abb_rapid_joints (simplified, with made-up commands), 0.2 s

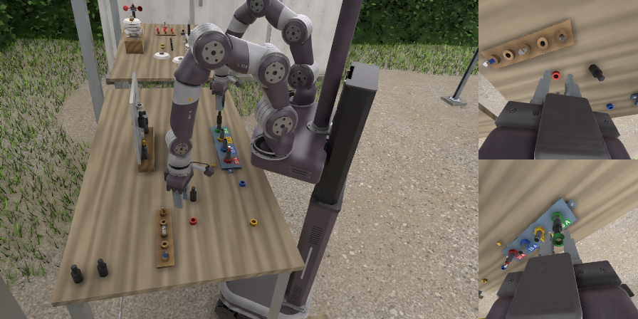R joints 3 19 33 103 0 26 -8, 404 -208 143, -1 0 -100, 8 -100 0, 23. L joints 37 16 44 110 5 10 -35, 286 356 93, 1 -1 -100, 11 -99 1, 31. Torso joints 812. Base. Camera -107 1007 815, 25 -77 -59, -93 -36 8
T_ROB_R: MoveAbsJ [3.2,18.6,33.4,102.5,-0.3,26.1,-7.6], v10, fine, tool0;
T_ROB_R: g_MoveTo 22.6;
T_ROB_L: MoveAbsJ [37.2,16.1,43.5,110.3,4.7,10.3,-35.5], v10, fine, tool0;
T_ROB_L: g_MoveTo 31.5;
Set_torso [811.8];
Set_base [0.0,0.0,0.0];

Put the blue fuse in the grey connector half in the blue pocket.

T_ROB_R: MoveAbsJ [3.1,18.6,33.3,102.5,-0.4,26.1,-7.5], v10, fine, tool0;
T_ROB_R: g_MoveTo 0.7;
T_ROB_L: MoveAbsJ [46.3,20.4,41.1,104.8,0.6,13.7,-40.6], v300, fine, tool0;
Set_base [-0.1,-0.1,0.0];
